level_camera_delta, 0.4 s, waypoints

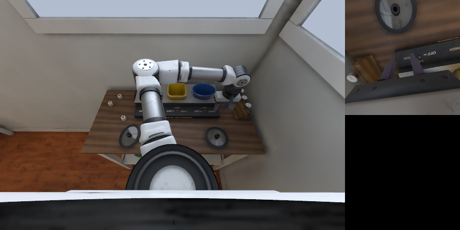R 265 529 382, -1 100 1, -100 -1 -1, 39. Base. Head 0 57. Camera 1454, 0 84 54, 100 0 0

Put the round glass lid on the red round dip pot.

R495526406499500500508
